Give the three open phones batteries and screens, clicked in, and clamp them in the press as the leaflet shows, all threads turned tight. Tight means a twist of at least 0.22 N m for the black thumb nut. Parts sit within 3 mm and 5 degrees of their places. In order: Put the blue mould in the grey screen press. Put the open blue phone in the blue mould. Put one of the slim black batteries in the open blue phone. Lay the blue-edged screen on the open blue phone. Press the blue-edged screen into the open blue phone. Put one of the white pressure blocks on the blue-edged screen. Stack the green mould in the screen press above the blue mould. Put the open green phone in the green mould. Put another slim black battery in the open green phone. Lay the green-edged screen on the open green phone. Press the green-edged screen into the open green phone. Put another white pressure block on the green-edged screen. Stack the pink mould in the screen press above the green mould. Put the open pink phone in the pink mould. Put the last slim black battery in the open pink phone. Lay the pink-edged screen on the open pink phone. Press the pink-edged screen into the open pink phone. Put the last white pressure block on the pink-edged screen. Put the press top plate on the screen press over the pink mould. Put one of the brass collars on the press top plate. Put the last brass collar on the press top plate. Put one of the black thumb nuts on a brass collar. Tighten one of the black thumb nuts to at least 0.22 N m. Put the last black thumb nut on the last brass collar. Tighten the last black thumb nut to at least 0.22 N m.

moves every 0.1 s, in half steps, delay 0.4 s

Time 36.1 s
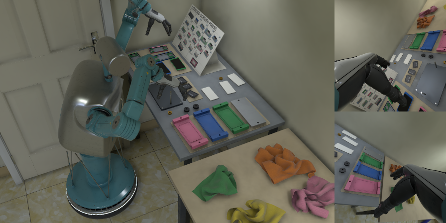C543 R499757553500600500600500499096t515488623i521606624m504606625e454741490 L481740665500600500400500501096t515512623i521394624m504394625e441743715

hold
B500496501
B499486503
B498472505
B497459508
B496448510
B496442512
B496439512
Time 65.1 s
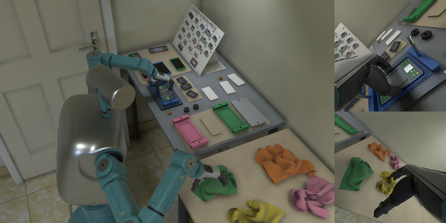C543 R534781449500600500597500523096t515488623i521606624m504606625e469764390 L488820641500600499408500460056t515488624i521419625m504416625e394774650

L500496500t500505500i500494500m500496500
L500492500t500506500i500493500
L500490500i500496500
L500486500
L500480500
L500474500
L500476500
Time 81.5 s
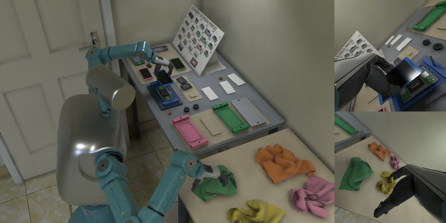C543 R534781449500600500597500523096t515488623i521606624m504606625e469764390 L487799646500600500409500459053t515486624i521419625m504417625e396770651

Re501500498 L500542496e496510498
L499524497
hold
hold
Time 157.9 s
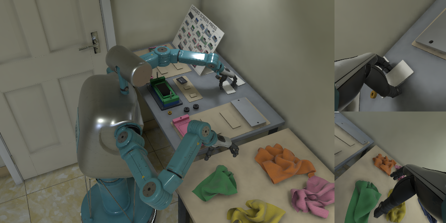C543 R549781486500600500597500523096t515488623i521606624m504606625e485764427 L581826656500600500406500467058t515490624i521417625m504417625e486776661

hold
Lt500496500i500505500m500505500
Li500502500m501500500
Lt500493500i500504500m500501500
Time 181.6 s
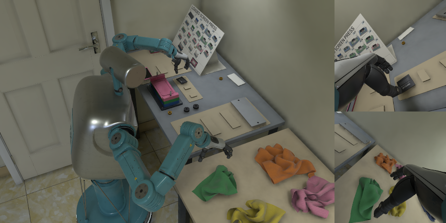C543 R542781484500600500597500523096t515488623i521606624m504606625e478764426 L512806678501600500424501435053t515488625i521419625m504420626e423770688

L458510602500460500500i500499500
L456512601502460501500
L456514601502460501500
L458512602502458501500
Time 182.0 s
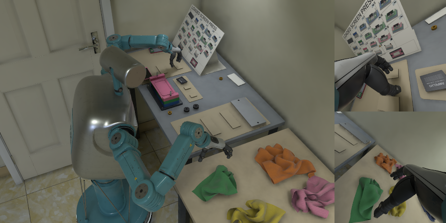C543 R542781484500600500597500523096t515488623i521606624m504606625e478764426 L504809697501600500444500417050t515486625i521421625m505420626e417771688

L458512602500460500500
L458512602500460500500
L456512601502460501500
L460512598502460501500e534496504
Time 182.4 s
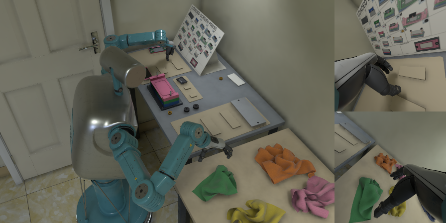C543 R542781484500600500597500523096t515488623i521606624m504606625e478764426 L494811718500600500470500405051t515486625i521420625m504420626e414771687

L463512593502464501500
L467508584503468499500
L474508565503474499500
L482504545502482501500
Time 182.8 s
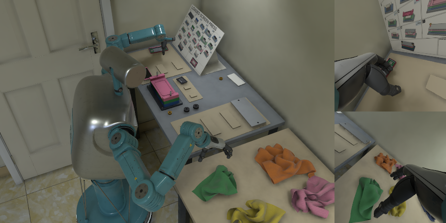C543 R542781484500600500597500523096t515488623i521606624m504606625e478764426 L485814740500600499500499400051t515486625i521420625m504420626e417772688

L493502523502492501500
hold
hold
hold
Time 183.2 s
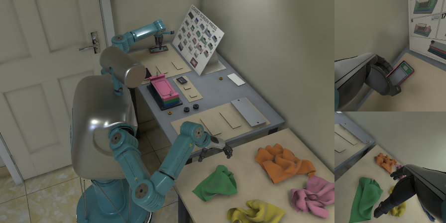C543 R542781484500600500597500523096t515488623i521606624m504606625e478764426 L478816757500600499524499403051t515486625i521420625m504420626e426771688

L498516504500498500500
L497530505
L497536505
L499532502
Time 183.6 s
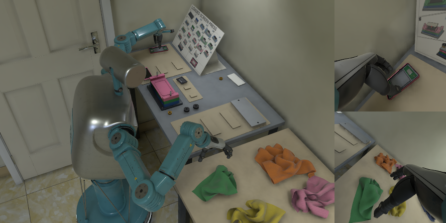C543 R542781484500600500597500523096t515488623i521606624m504606625e478764426 L477816760500600500527500404051t515486625i521420625m504420626e428772687

L500518500
L500506500
L500502500
hold
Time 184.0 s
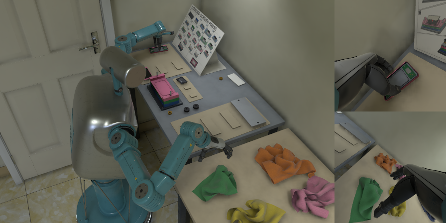C543 R542781484500600500597500523096t515488623i521606624m504606625e478764426 L476822761500600500528500404051t515486625i521420625m504420626e429773687

Lt500497500i500503500m500503500
Lt500495500i500505500m500505500
Li500505500m500505500
Lt500497500i500501500m500501500
Lt501494499i500503499m500503499
Lt501489498i500506499m500504499
Lt501489498m500505499
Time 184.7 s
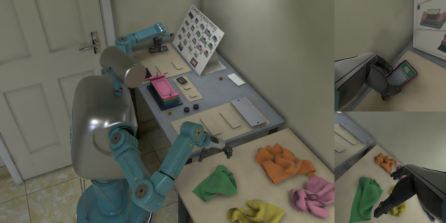C543 R542781484500600500597500523096t515488623i521606624m504606625e478764426 L476824761500600500528500404048t515485625i521422625m504421626e429774687

L500500500
L500494500
L500488500
L500480500
L500476500
L500478500
L500486500
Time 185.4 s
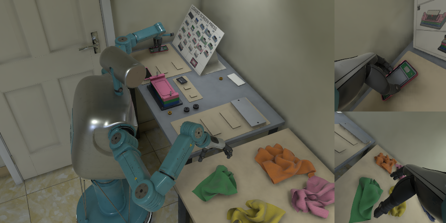C543 R542781484500600500597500523096t515488623i521606624m504606625e478764426 L476823761500600500528500404045t515483624i521424625m504421625e429773687

hold
hold
hold
hold
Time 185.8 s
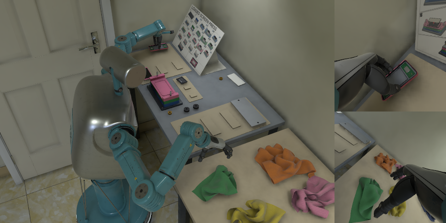C543 R542781484500600500597500523096t515488623i521606624m504606625e478764426 L476818761500600500528500404045t515483624i521424625m504421625e429772687

hold
L498500499
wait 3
B496498500
B486493500
B472486500
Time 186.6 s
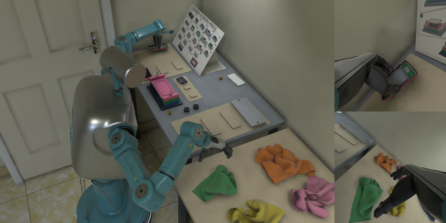C543 R542781484500600500597500523096t515488623i521606624m504606625e478764426 L476818761500600500528500404045t515483624i521424625m504421625e429772687

B460480501
B453476501
B451475501
B453477501
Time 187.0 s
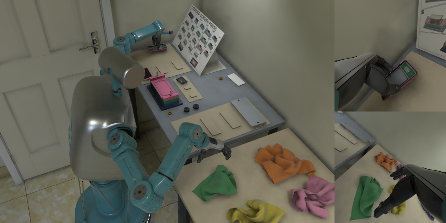C543 R539782482500600500597501523096t515488623i521606624m504606625e476764424 L473819759500600500528500404045t515483624i521424625m504421625e427772686

B461481501
B473486500
B487493500
hold
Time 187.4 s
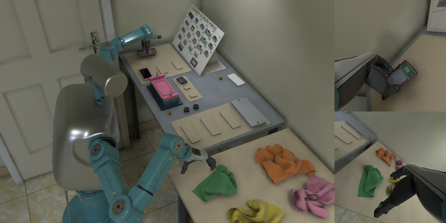C543 R522781467500600500597500523096t515488623i521606624m504606625e460764410 L454818744500600500529500404045t515483624i521424625m504421625e410772672

hold
hold
hold
hold
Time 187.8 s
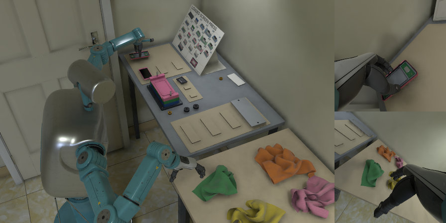C543 R513781459500600500597500524096t515488623i521606624m504606625e449764401 L445818737500600500529500404045t515483624i521424625m504421625e399772663

hold
L510492480500508500500
L519482458500516500500
L521474444500520500500
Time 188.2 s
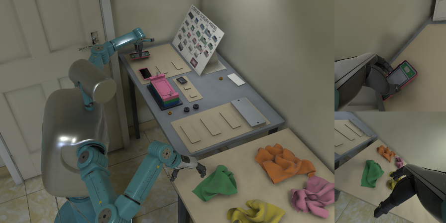C543 R513781460500600500597500524096t515488623i521606624m504606625e450764402 L446818737500600500529500404045t515483624i521424625m504421625e399772663

L523474440500524500500
L527474437500528500500
L528472436498528499500
L528472436497526501500
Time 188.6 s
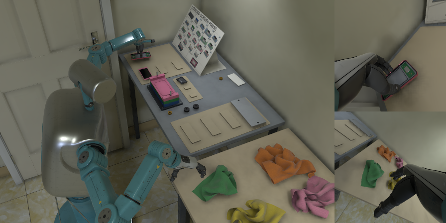C543 R513781460500600500597500524096t515488623i521606624m504606625e449764402 L449815730500600500520500402045t515483624i521424625m504421625e393772663

L527474437497526501500
L529474438498528499500
L527472437500528500500
L527472437500526500500
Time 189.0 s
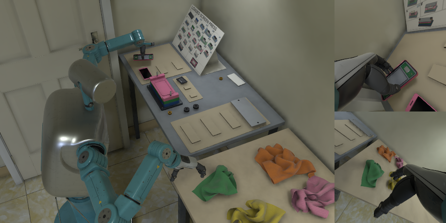C543 R513781460500600500597500524096t515488623i521606624m504606625e449764402 L455809716500600500500500400045t515483624i521424625m504421625e387771663

L529474438498526499500
L529474438497526501500
L527474437499528502500
L527472437500528500500
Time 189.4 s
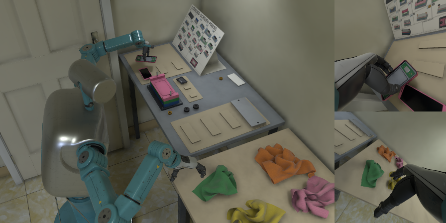C543 R513781460500600500597500524096t515488623i521606624m504606625e449764402 L460804705500600501482501402045t515483624i521424625m504421625e385771663

L527474437498526499500
L529478438498526499500
L529482438500526500500
L527490437500526500500
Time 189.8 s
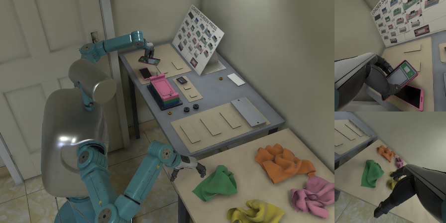C543 R513781460500600500597500524096t515488623i521606624m504606625e449764402 L466798690500600501461501408045t515483624i521424625m504421625e386770663

L528496436500526500500
L528500434498526499500e517494502
L529500432498526499500e520488501
L528500434500526500500e521492499
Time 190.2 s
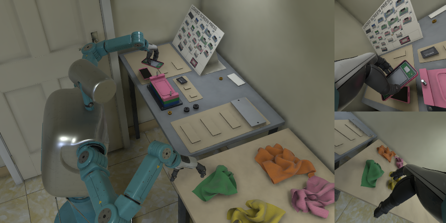C543 R513781460500600500597500524096t515488623i521606624m504606625e449764402 L471794678500600501446501416045t515483624i521424625m504421625e388769663

L528500434500526500500
L529500432498528499500
L528502434498526499500
L523506445499522502500
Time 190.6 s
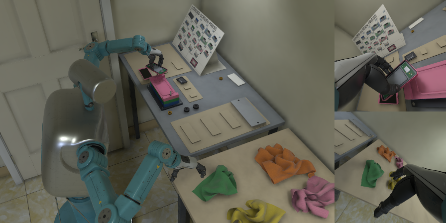C543 R513781460500600500597500524096t515488623i521606624m504606625e449764402 L477794664501600500431501427045t515483624i521424625m504421625e391768663

L520514454500522500500
L517532462500522500500
L514550467500524500500
L512550472498520499500
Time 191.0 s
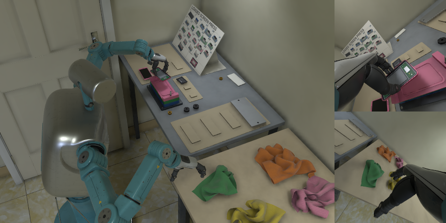C543 R513781460500600500597500524096t515488623i521606624m504606625e449764401 L483795650501600500419501442045t515483624i521424625m504421625e397768663

L507542481498514499500
L503524490
L501508498500502500500
L500500500
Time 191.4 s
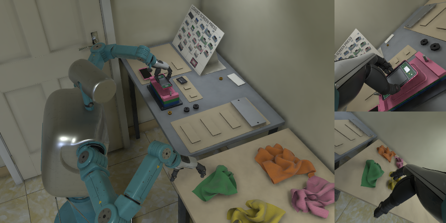C543 R513781460500600500597500524096t515488623i521606624m504606625e449764401 L487802642500600500410500456045t515483624i521424625m504421625e400769663

hold
hold
hold
L502498501
hold
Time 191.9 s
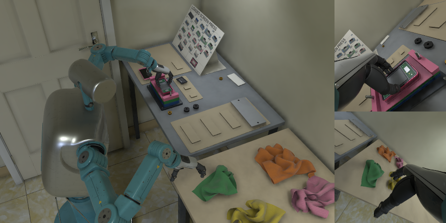C543 R513781460500600500597500524096t515488623i521606624m504606625e449764401 L488807640500600500408500460045t515483624i521424625m504421625e400771663

L502498501
hold
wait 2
L499508502
L496516504
